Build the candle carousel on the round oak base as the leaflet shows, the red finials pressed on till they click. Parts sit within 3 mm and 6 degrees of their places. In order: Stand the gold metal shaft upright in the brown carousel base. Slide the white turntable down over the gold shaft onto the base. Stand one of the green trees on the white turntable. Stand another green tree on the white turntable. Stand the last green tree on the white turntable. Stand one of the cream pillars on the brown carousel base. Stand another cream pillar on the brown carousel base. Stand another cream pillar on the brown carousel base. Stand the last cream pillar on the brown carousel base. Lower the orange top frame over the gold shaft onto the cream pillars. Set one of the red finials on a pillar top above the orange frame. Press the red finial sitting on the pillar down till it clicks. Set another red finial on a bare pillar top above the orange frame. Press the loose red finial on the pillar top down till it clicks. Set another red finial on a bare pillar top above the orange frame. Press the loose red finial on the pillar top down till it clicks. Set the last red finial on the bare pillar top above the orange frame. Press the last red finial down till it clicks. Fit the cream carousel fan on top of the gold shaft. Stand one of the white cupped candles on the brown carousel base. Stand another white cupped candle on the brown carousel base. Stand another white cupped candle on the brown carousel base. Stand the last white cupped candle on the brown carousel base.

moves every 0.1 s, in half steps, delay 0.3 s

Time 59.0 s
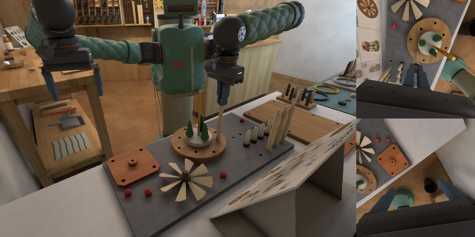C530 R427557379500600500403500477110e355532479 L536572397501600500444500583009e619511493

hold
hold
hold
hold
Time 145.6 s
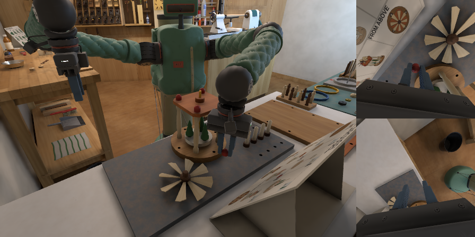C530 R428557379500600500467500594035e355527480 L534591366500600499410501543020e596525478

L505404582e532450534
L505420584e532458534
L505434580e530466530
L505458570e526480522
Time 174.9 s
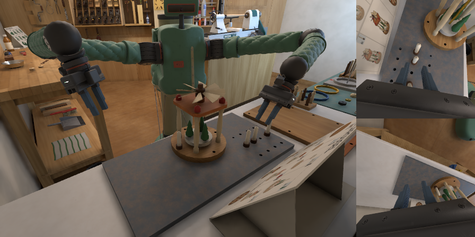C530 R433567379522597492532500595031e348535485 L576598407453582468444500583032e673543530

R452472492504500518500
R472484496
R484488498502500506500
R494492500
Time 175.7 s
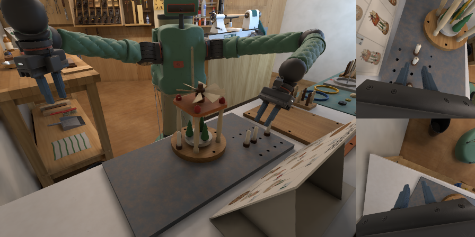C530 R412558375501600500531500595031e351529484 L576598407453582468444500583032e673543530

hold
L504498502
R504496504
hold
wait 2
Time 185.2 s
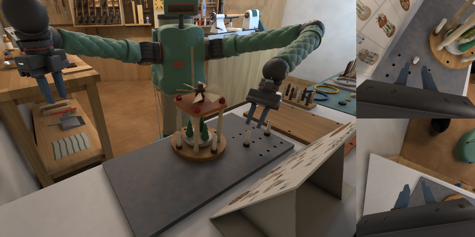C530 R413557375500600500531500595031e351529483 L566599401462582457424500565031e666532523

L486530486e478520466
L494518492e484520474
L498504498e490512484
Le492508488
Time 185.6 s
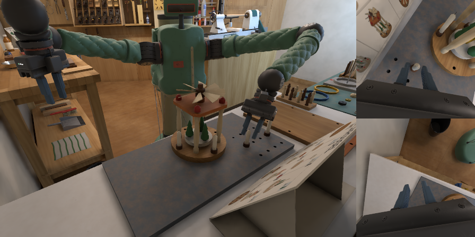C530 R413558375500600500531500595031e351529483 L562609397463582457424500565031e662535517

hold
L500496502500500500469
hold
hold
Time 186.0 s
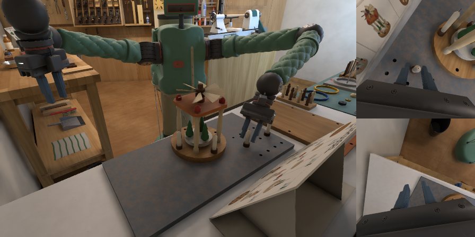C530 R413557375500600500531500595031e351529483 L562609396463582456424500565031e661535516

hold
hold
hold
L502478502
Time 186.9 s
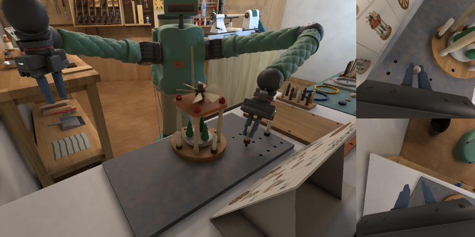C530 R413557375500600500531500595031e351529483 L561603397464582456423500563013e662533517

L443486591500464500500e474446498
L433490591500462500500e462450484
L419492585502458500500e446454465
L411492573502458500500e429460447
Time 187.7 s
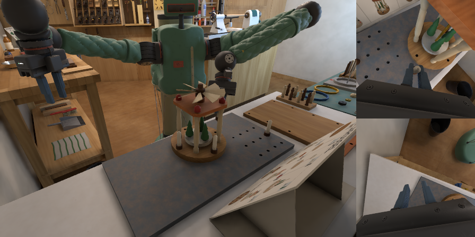C530 R413557375500600500531500595031e351528483 L534597428490582443402500518013e646509513

L406494501500466500500e377488431
L424496485500472502500e393500441
L450502466500480502500
L474508450500486502500
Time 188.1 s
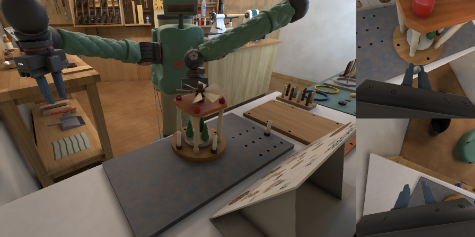C530 R413558375500600500531500595031e351528483 L512596431506582443400501490013e620503498

L496512448
L506510456
L510506470e488520486
L506500482
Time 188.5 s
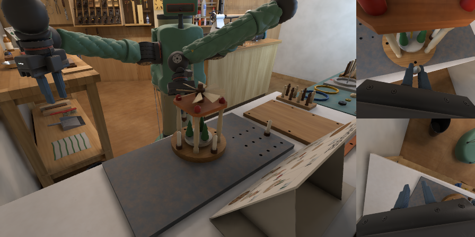C530 R413558375500600500531500595031e351528483 L504598422512582445402500479013e609505491

L502498494
hold
hold
hold
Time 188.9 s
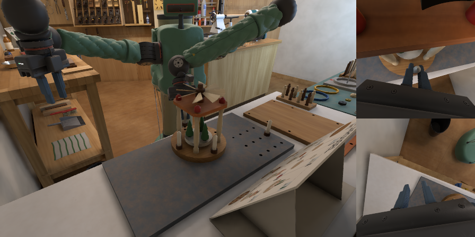C530 R413557375500600500531500595031e351528483 L505599417511582444402500480013e609507491

hold
hold
L502502502
L502506502
L502508502
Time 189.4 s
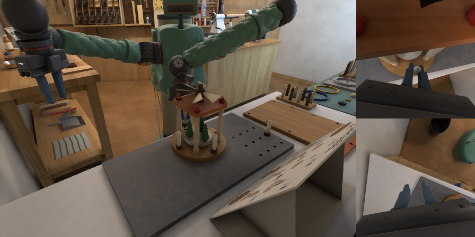C530 R413557375500600500531500595031e351528483 L505599417511582444402500480013e609507491

L502506502
L502506502
L502504502
L502504502
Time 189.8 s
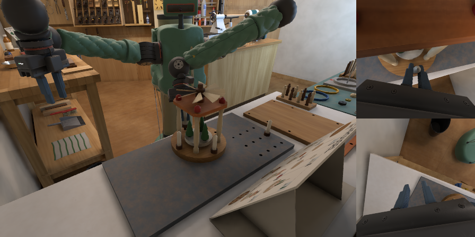C530 R413557375500600500531500595031e351528483 L505601417511582444402500480013e609508490

L502504502
hold
hold
hold
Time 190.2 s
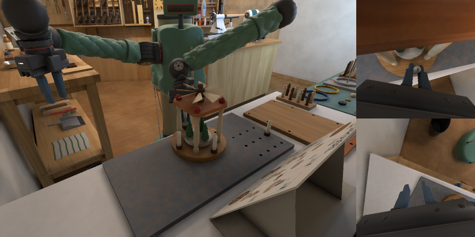C530 R413557375500600500531500595031e351528483 L505602417511582444402499480013e609509490

L502502502
L502506502498500498518
L502506502
hold
hold
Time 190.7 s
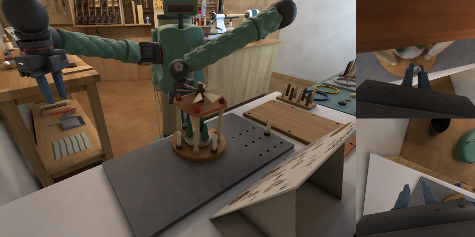C530 R413557375500600500531500595031e351528483 L505603417511582444402500480013e609509489

hold
hold
L496492520
L496488538e494494500
L503484558e506488508
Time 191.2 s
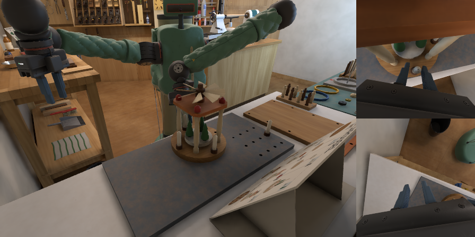C530 R413557375500600500531500595031e351528483 L506604417512582444402500480031e609509489

L517482566500504500500e522488516
L545484568500508500500e550492528
L571486557500510500500e574496539
L596488549500512500500e599504553
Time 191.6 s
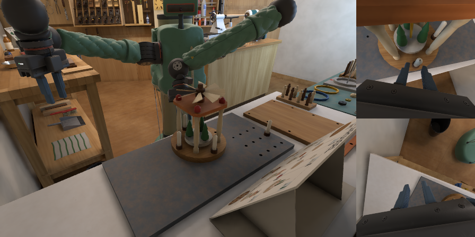C530 R413558375500600500531500595031e351528483 L505602425512582444402500480031e611506492

L610490543502514500500e613510567
L624488535502514500500e623514581
L628488527500514500500e621522587
L632486513500516500500e619526595
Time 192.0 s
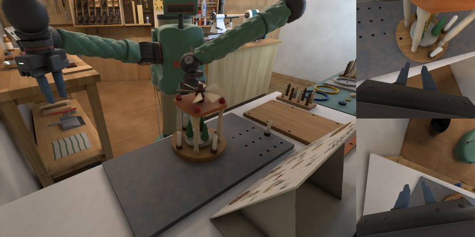C530 R413557375500600500531500595031e351528483 L521600436507582443401500488031e632504505

L630486499500516500500e609534595
L630488485500516500500e595538591
L630488473500516500500e581540585
L624488461500514500500e565538571
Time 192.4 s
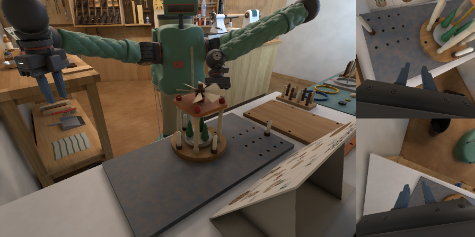C530 R413557375500600500531500595031e351528483 L548597440500582442400500499031e657508526

L621488451500514500500e553538559
L605490447500514500500e536534540
L585494449500512500500e520526518
L556506459500508500500
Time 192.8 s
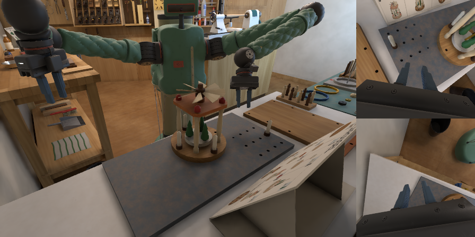C530 R413557375500600500531500595031e351529483 L574596433494582443401500511031e673516544

L528512472
L508514484
L502510492
hold
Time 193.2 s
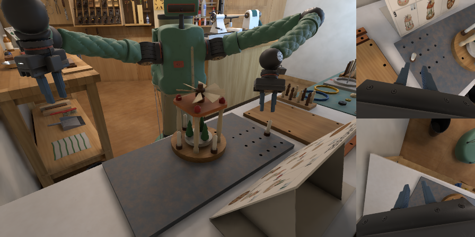C530 R413557375500600500531500595031e351529483 L590596424489582444402499519031e676520547

L502498500
hold
hold
hold
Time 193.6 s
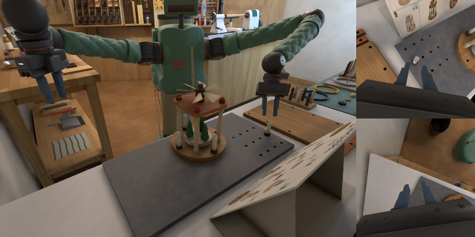C530 R413557375500600500531500595031e351529483 L590598421489582444402500518031e676521546

L498516490
L496534478
L494546470e479518450
L494544470498502498500e480516452
L498530478e484514462
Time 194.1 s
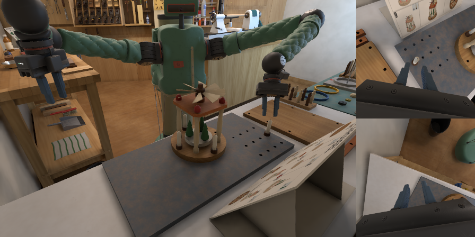C530 R413557375500600500531500595031e351529483 L590600420489582444402500518031e675522543

L498518490500500500500
L500504498
hold
L502498502
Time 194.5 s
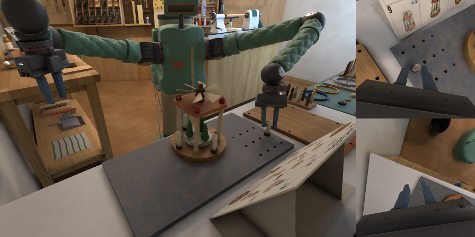C530 R413558375500600500531500595031e351529483 L589609414490582443402501519031e673524537

L502498502500500500469
hold
hold
hold
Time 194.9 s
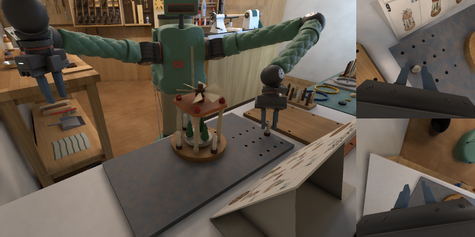C530 R413557375500600500531500595031e351529483 L589609414490582444402500519031e672524537

hold
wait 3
L500478502
L498458502
L478446502500506500500
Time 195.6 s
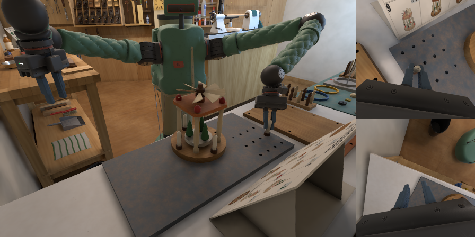C530 R413557375500600500531500595031e351529483 L589609414490582444402500519013e672524537

L454450502500510500500e476476476
L426458499500514500500e466476460
L406470497500520500500e457482446
L386476497500524500500e451488436
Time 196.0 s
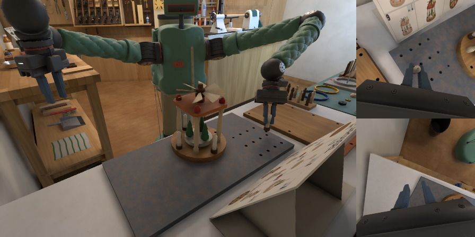C530 R413557375500600500531500595031e351529483 L584600414488582444402500522013e671520537

L374476497500526502500e441488429
L370480497500528502500e437492427
L374482497498528502500e437498429
L388488499498524502500e443504435
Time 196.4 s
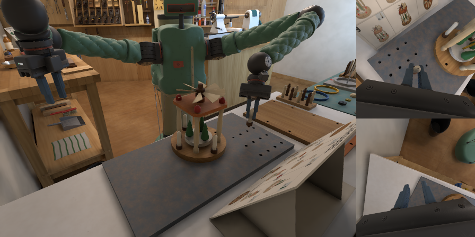C530 R413558375500600500531500595031e351529483 L561595412479582447407500537013e661515526

L410496499500518502500e451510442
L446512501500512500500e468518456
L476526502e482522470
L496526504e492522480
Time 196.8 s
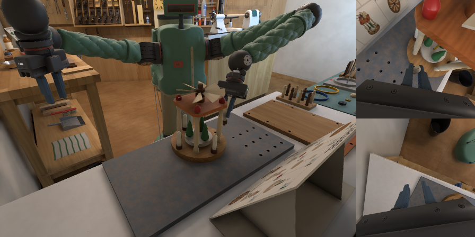C530 R413557375500600500531500595031e351528483 L538593411470582451415500552013e650514515

L500518504e494518484
Le494512486
L500500502
hold
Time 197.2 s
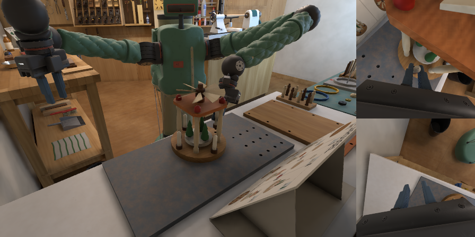C530 R413557375500600500531500595031e351528483 L535598411469582452416500554013e649516512

hold
hold
L502502502
L502506502
L500508502
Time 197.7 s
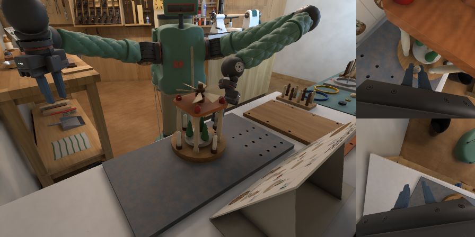C530 R413557375500600500531500595031e351528483 L534599411469582452416500554013e648516511

L500506502
L502506502
L502506504
L502506504
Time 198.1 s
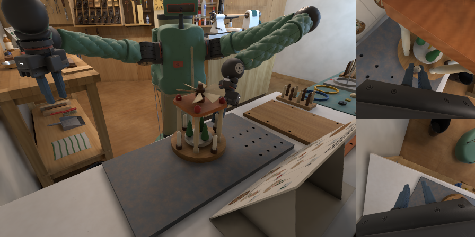C530 R413557375500600500531500595031e351528483 L534601411469582452416500554013e648517511

L500504504
L500502502
hold
hold
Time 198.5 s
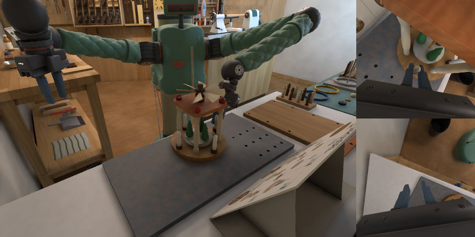C530 R413557375500600500531500595031e351528483 L535602411469582452416500554013e648518510

hold
L502502502
L502506502500502502518
L500506502
hold
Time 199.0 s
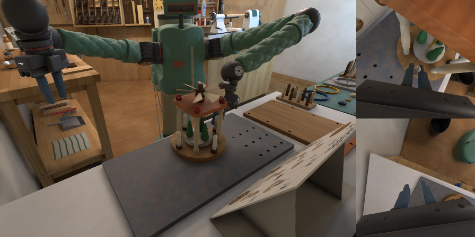C530 R413557375500600500531500595031e351528483 L535603411469582452416500554013e648518510

hold
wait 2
L506478508e496492500
L514458516
L532436522504500498500
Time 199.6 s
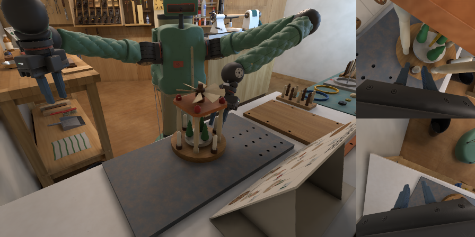C530 R413557375500600500531500595031e351528483 L534604411468582452416500555031e649519510

L554428525508500494500
L578424521514500490500e526480542
L600432519520500488500e526484542
L614434515526500486500e526490538
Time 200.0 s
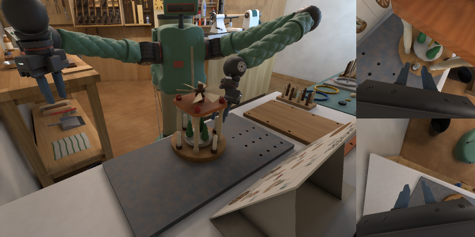C530 R413557375500600500531500595031e351528483 L539595414469583454416500555031e653514517

L622436513526500484500e522494532
L626436513526500482500e516492526
L624436513526500482521e508488520
L626434513528500482500e502486514
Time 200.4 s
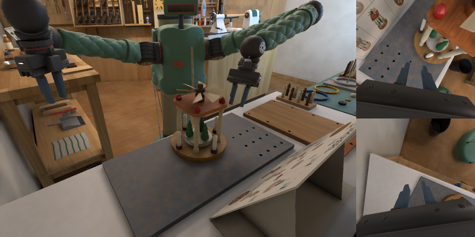C530 R413557375500600500531500595031e351528483 L560581418477591466416499555031e660510528

L624436513526498482540e498486510
L612444513524498482540e494486504
L602448513522500484536e490486498
L574462509516500488500e488490490
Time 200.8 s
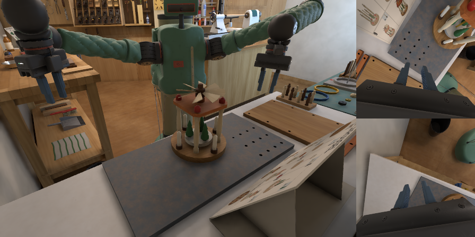C530 R413557375500600500531500595031e351529483 L585568420488598484417499555043e663507535

L552472505512500492500e488494486
L532482504508500494500
L520488504
hold
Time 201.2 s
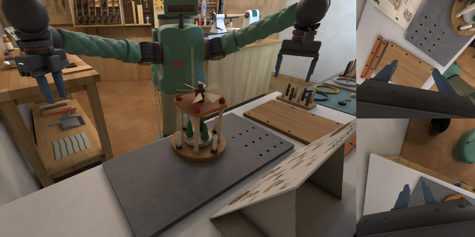C530 R413557375500600500531500595031e351528483 L604559422498600497416500555090e663504537

hold
hold
L502498502
hold
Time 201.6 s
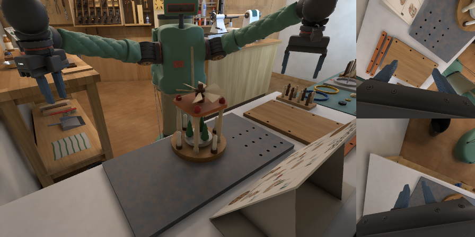C530 R413557375500600500531500595031e351528483 L607557422499600499416500555090e663503537

hold
hold
hold
hold
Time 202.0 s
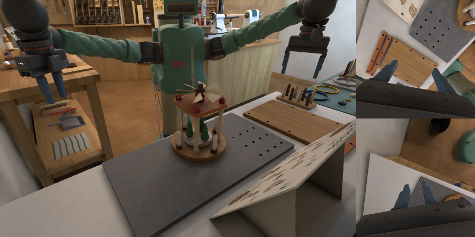C530 R413557375500600500531500595031e351528483 L607557422500600500416500555090e663503537

hold
hold
hold
hold
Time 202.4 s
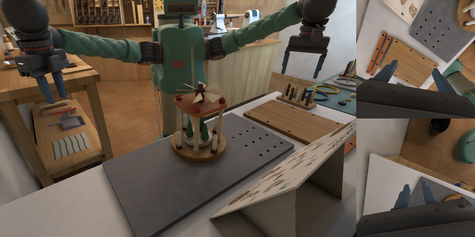C530 R413557375500600500531500595031e351528483 L607557422500600500416500555090e663503537

done
